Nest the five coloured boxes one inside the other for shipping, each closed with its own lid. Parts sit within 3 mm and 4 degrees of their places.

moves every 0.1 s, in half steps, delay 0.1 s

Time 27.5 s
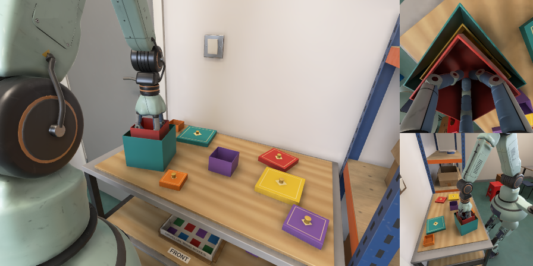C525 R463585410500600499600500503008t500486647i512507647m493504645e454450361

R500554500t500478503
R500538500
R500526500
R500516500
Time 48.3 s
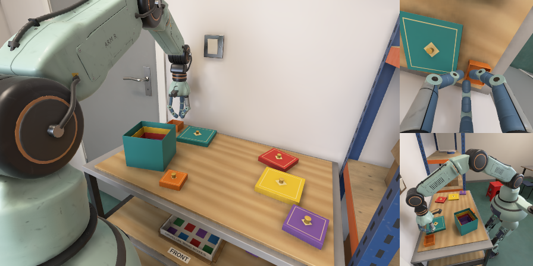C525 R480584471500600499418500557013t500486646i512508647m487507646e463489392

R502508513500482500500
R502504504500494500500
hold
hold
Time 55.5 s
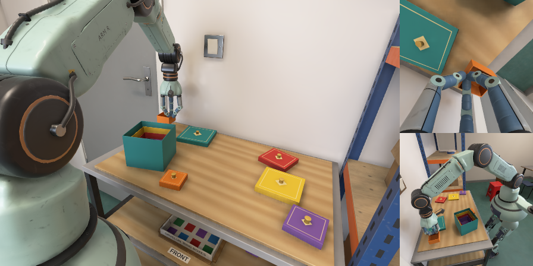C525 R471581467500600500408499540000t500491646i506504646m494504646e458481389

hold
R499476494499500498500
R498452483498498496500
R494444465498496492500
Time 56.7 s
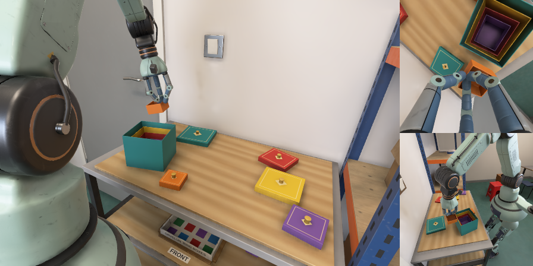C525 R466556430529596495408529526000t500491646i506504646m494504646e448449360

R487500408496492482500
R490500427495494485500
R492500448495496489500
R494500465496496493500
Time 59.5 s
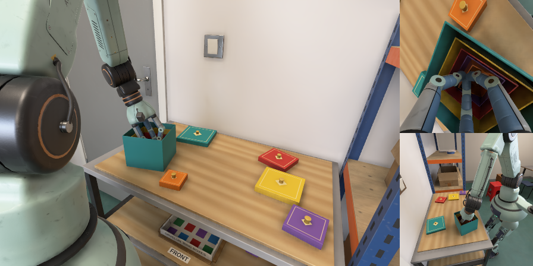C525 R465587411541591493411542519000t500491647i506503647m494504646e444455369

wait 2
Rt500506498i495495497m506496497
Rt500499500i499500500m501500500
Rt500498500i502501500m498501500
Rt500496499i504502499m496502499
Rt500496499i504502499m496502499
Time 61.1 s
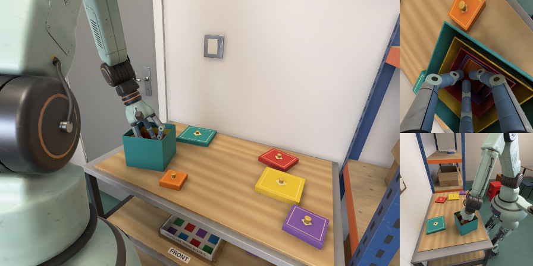C525 R464586411541591494411542519013t500486646i512507646m487507647e443455368

hold
hold
hold
R498502501499500507500t500504500i497498500m504497500
R496506502501500515500
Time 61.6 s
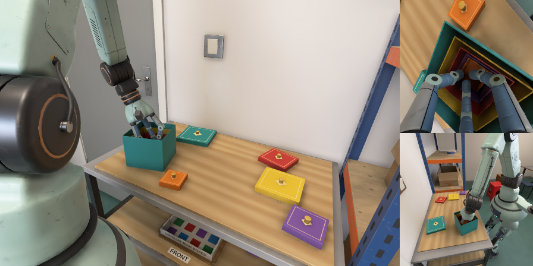C525 R463586411541591493411541519012t500486646i512507646m488507647e444455368

R495510503504498522500t500505500i496498500m505497500
R494514501505498529500t500505500i496498500m505498500
R494516501504498531500t500504500i496498500m505498500
R496518502504498531500t500505500i496497500m504498499
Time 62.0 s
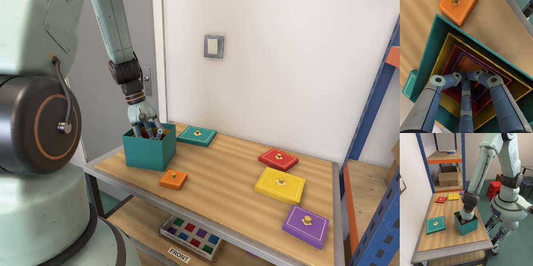C525 R462588411524597496405524519001t500492647i508505647m493504647e449454367

R497516504505498529500t500501500i499499500m502498499
R498514501504500525500t500505498i495497497m507496496
R497510499503500519500i494496496
R494506501502500513500
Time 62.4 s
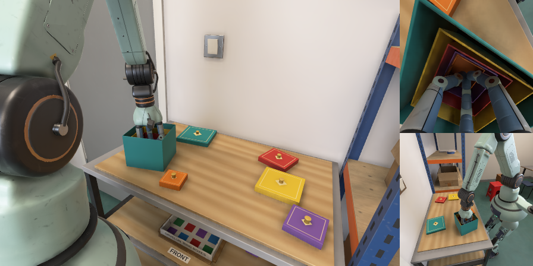C525 R461592412504600499402504519000t500493647i507504647m494504647e453454367

R492504502
R490502503501498502500
R489500501
R491500500500500500500m507496497
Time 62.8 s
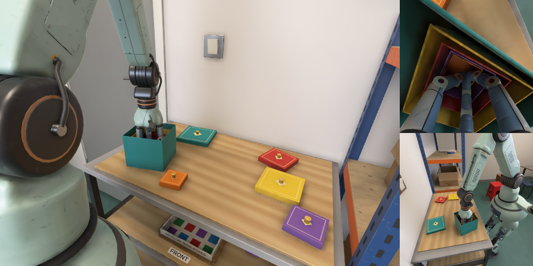C525 R459593412500600500402500518000t500493647i507504647m494504647e453455367

hold
hold
Ri495497497
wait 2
R502494499t500503498i496498498m505497497
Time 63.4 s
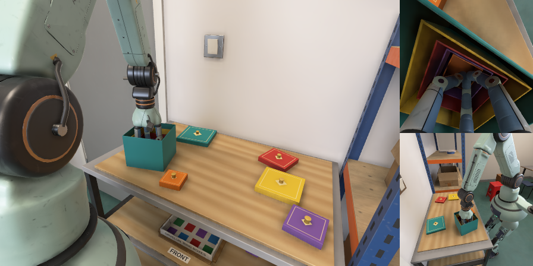C525 R458593412500600500402500518000t500493647i507504647m494504648e453455367

R506488499t500496499i502501499m498501498
R508482498t500489499i508504500m491505499
R506474499t500488500i509506500m489506500
R504460500t500492500m491505500
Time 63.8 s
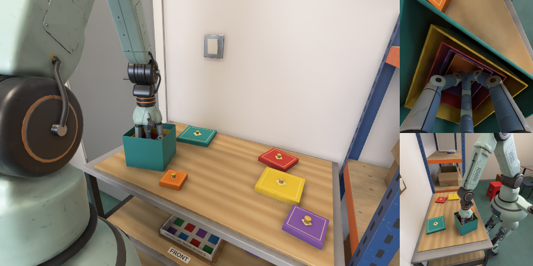C525 R459589412500600500402500518010t500486646i511506646m490506646e453452364

R502446499
R499432498i502501500
R503426496
R512432483
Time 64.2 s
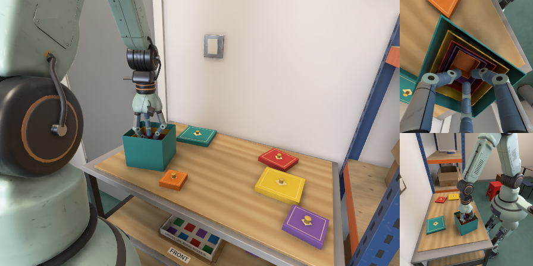C525 R459579412500600500402500518022t500481646i516510647m483510646e452448357

R524446468500498500500
R535468453500494500500
R542486441498492501500
R549496428498492501500
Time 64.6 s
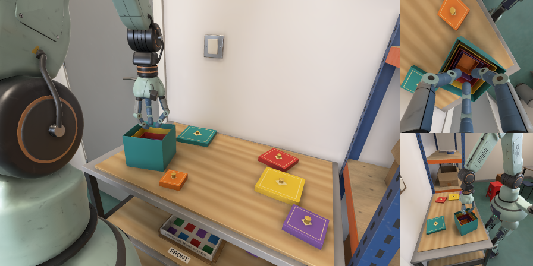C525 R465566404500600501401500515023t500481646i517510647m483510646e452440343

R556500420500490500500
R555502423499490498500
R548506431499492498500
R539522445499494498500
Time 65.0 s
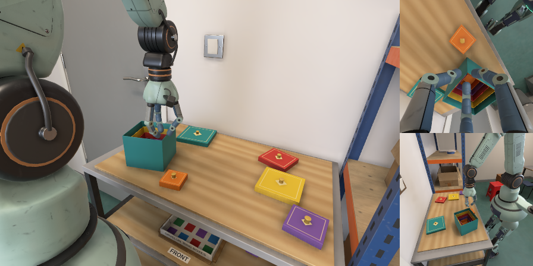C525 R477566387500600501400500508023t500481646i517510647m483510646e453438334

R532538457497496499500
R521556474
R510566488
R503560496
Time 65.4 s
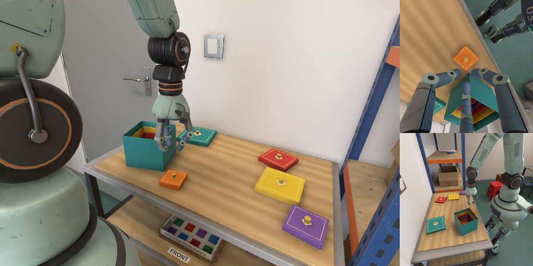C525 R483576379500600500400500506023t500481646i517510647m483510646e459441341

R499546498
R500530500
R500520500
R500510500
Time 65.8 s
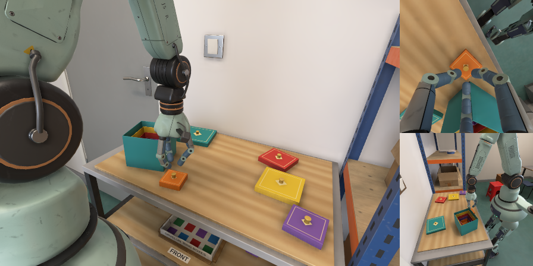C525 R484585379500600500400500506023t500481646i517510647m483510646e463444347

hold
hold
hold
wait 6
R501516502
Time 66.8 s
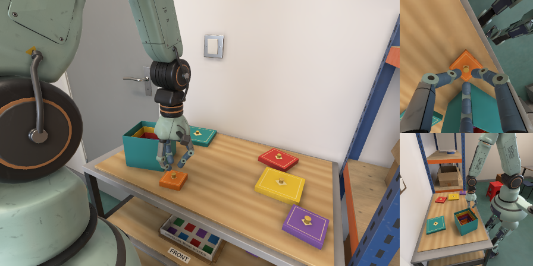C525 R483586379500600500400500506023t500481646i517510647m483510646e463444348

R500532504501498502500
R500534504
R501528502
R499524498
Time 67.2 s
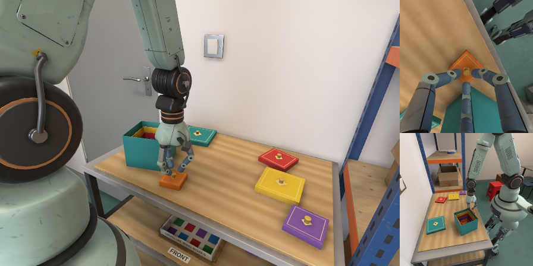C525 R484592379500600500400500505023t500481646i517510647m483510646e466448353

R499518498
R500508500
hold
R500500500
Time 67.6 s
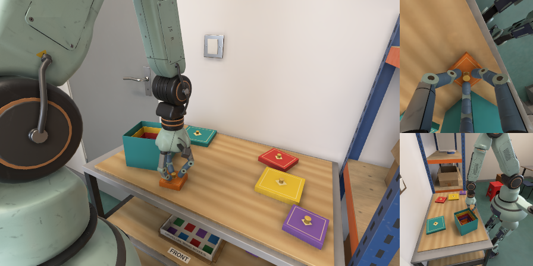C525 R483595379500600500400500505023t500481646i517510647m483510646e468450355

hold
Rt500505500i496497500m504498500
hold
Rt500505500i496497500m504498500
Rt500505500i495497500m504497500
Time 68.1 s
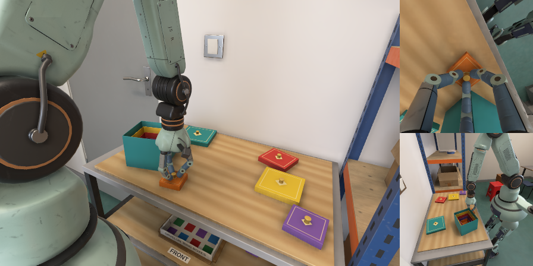C525 R483595379500600500400500505014t500485646i513507647m486508647e468450355

Rt500505500i495497500m504497500
Rt500499500i499500500m502499500
Rt500505497i492495495m508496496
Rt500512493i485491489m515491490
R500500500t500517491i480489486m520489486
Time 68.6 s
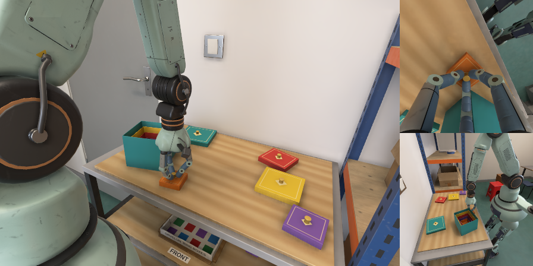C525 R483595379500600500400500505011t500487647i511506647m488507647e468450355

R500494500
R500488500t500515492i481490488
R500478500m518489488
R500470500
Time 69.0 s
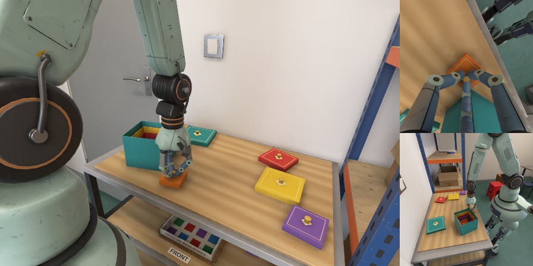C525 R483593379500600500400500505008t500488646i510505646m489507646e466448353

R500466500
R500462500
R500464500
R500470500
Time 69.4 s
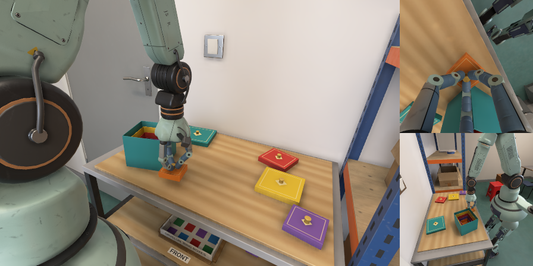C525 R484585379500600500400500505008t500488646i510505646m489506646e462444346

R500482500
hold
hold
hold
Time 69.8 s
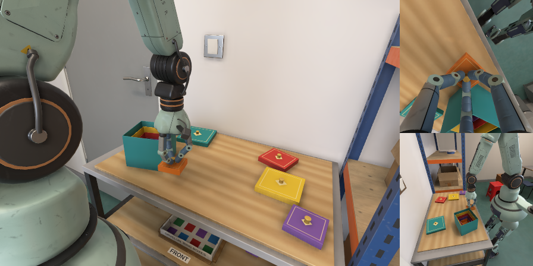C525 R483582379500600500400500505008t500488646i510505646m489506646e461443344

R500476500
R500450500
R498434501
R496432504
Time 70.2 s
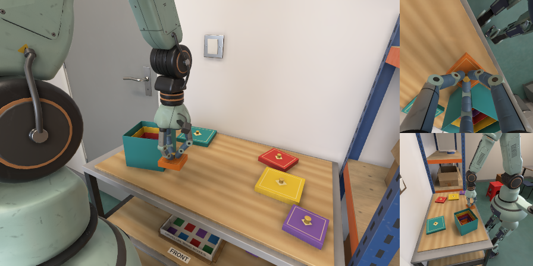C525 R483575379500600500400500505008t500488646i510505646m489506646e456439337

R487442520
R478456536499498498500
R466474548499494498500
R460488558500492500500
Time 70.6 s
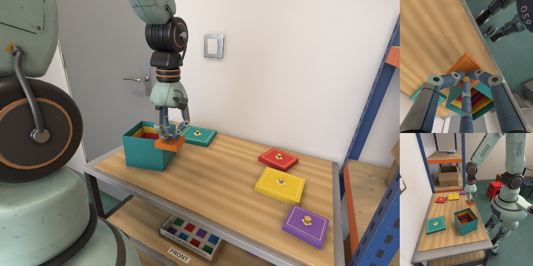C525 R480563385501600500400501504008t500488646i510505646m489506646e452437332

R455496567500492500500
R448498575500492500500
R449500572500492500500
R456500564500492500500
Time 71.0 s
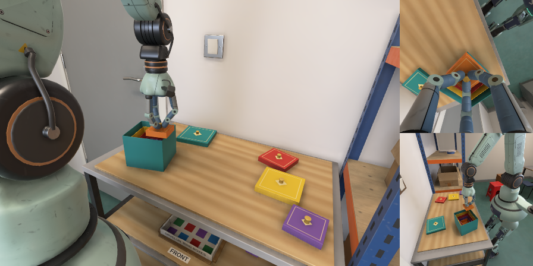C525 R469562400501600499400501498008t500488646i510505646m489506646e452439340

R467500550501494502500i482491489m518488488
R477500534501496502500
R484500521
R489500514500498500500
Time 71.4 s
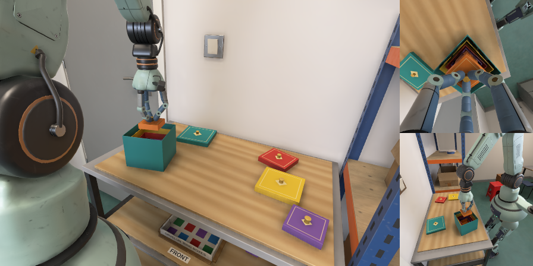C525 R463562409501600499400501494008t500488646i510505646m489506646e451441345

hold
hold
hold
hold
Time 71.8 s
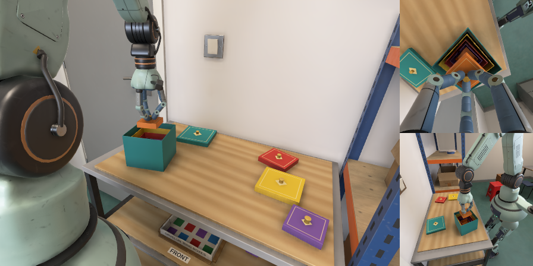C525 R461562411501600499400501493008t500488646i510505646m489506646e451442346

hold
R499522503496500497500
R499546507492500493500
R498562510487500491500
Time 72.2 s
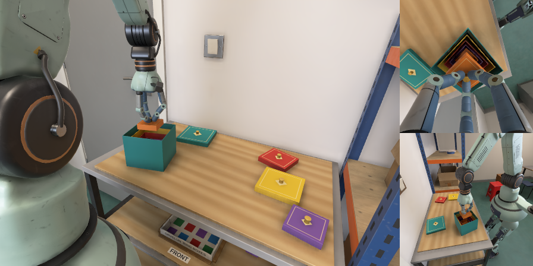C525 R461567411504600496400503493008t500488646i510505646m489506646e451444351

R496564509487498491500
R496556506492498493500
R498544501
R500532500
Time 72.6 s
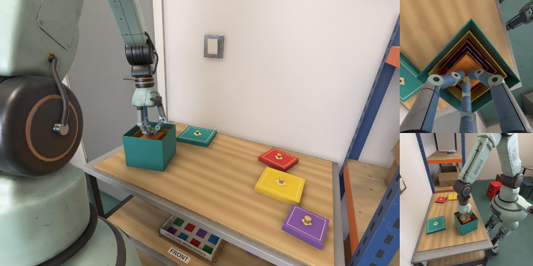C525 R461578413509599489401508492008t500488646i510505646m489506646e451450361

R498524501
R498512501
hold
hold
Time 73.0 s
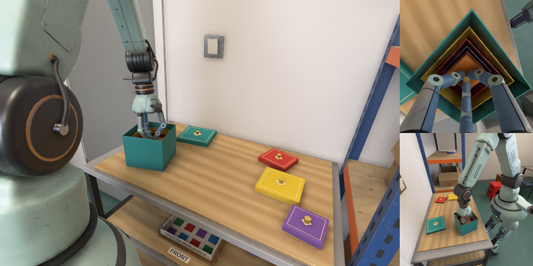C525 R460583413509599490401508492008t500488646i510505646m489506646e451452364

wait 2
Rt500515491m518487487
R499502498
R498506496
R499510498
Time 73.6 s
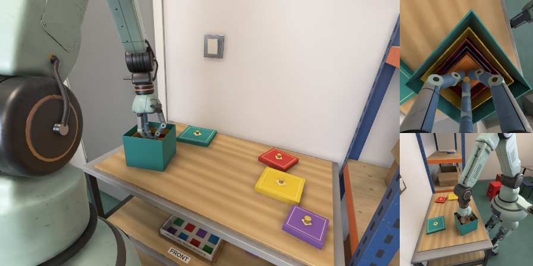C525 R460583412509599490401508492008t500488646i510505646m489506646e451452365

R500510500
R502506499
R503502496
R502500495
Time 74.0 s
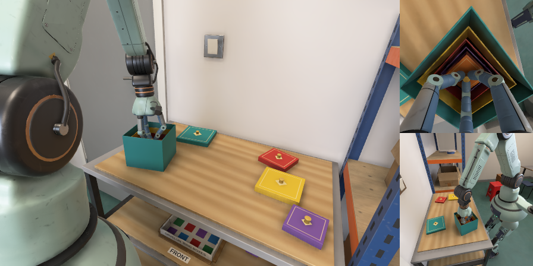C525 R461585412509599490401508492008t500488646i510505646m489506646e451453365

R502500495503500501500
R503504496507500505500
R504506496511500508500
R504506494513500509500
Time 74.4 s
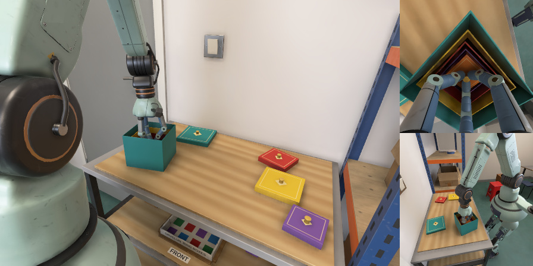C525 R461585411505600494400505492008t500488646i510505646m489506646e452452364

R504506494513500509500
R503508496
R500510500504502503500
R497510504
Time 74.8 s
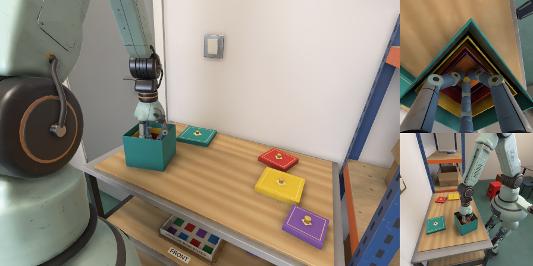C525 R461587411501600501400501492008t500488646i510505646m489506646e454451362

R498510505500498500500
R498508505
R499506503
R500504500
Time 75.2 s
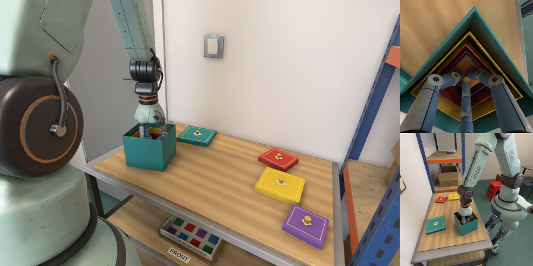C525 R461589411501600501400501492008t500488646i510505646m489506646e454452364

hold
hold
R500500500t500509496i489495495m512492493
R500498500t500502499i498499499m502499499
R500494500t500498500i501501500m499501500
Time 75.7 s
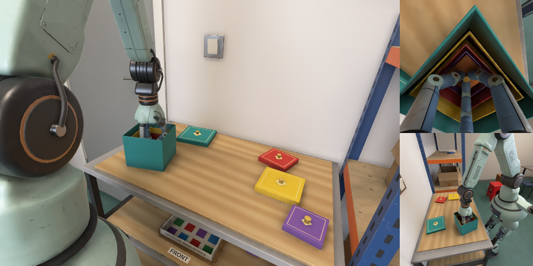C525 R461589411501600501400501492009t500488646i511506646m488506646e454452364

R500494500t500496500i503502500m497502500
R500494500i503502500
R500492500m498501500
R500488500t500498500i502501500
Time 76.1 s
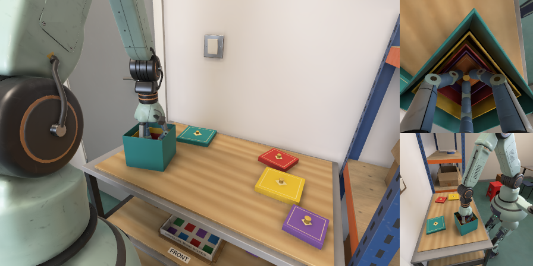C525 R461588411501600501400501492016t500484646i513508646m486508646e454452363

R500482500t500498500i502501500m499501500
R500468500m499501500
R500452500
R499436498t500499500i501501500
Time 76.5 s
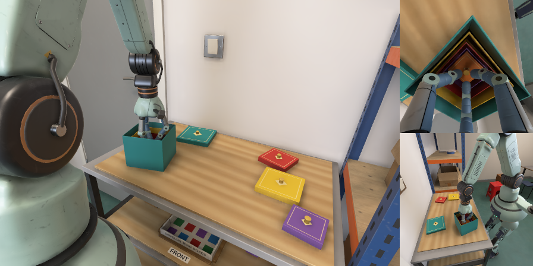C525 R461580411501600501400501492020t500482646i516509646m484509646e453448358

R500428500
R500438500
R500452500
R500476500
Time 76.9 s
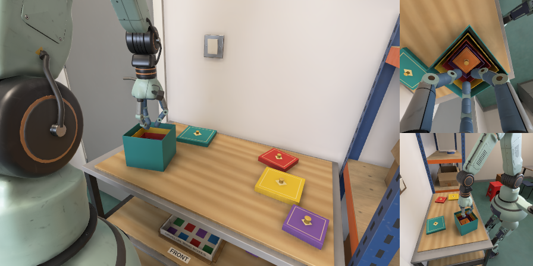C525 R461567411501600501400501492021t500481646i516509646m484509646e451443349

R501492502
hold
hold
R518502487500504500500t500499500i501500500m499501500
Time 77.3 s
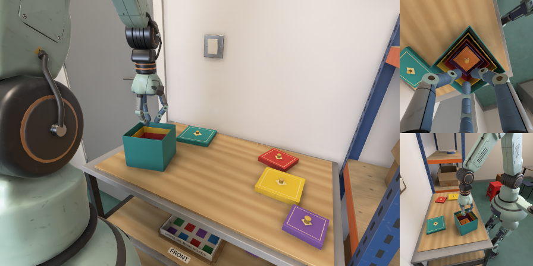C525 R461566411501600501400501492021t500481646i516509646m484509646e451443348

R539502471500506500500
R561500456500508500500
R576500446500510500500
R583502443500512500500
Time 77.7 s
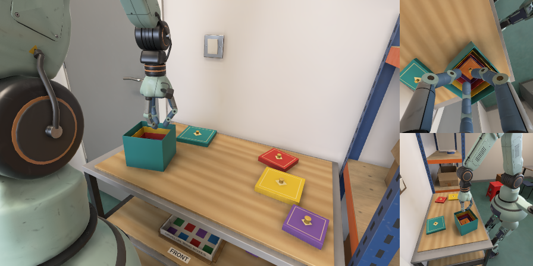C525 R474566403501600501400501498023t500481646i517509646m483510646e454441343

R586504439498512501500
R588506438499510498500
R586510439499510498500
R586514439499512498500
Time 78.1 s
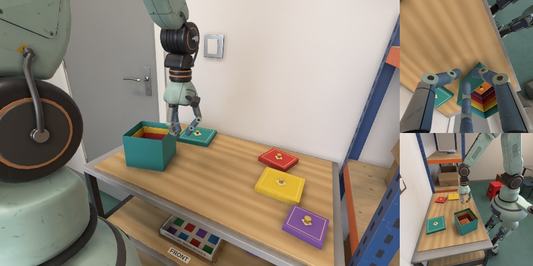C525 R493567389500600501400500506023t500480646i517509646m483510646e459440340

R585520442499512498500
R585522442497512499500
R587524441497512499500
R587524441499512498500
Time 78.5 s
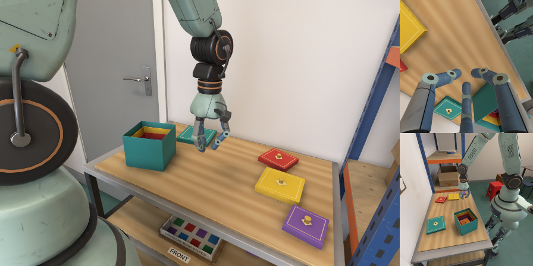C525 R512572376500600500401500515023t500480646i517509646m483510646e468443340

R587522441499510498500
R585522442499510498500
R585524442499512498500
R587524441500512500500
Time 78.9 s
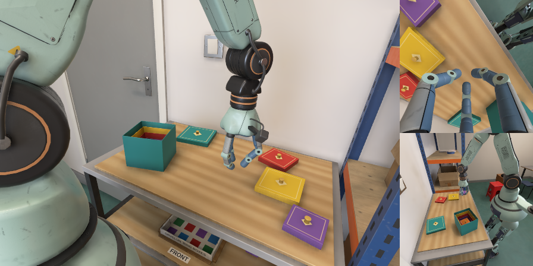C525 R531577363500600501403500524023t500480646i517509646m483510646e480447339

R587524441500512500500
R589524440499512498500
R587524441499512498500
R581522444497510499500
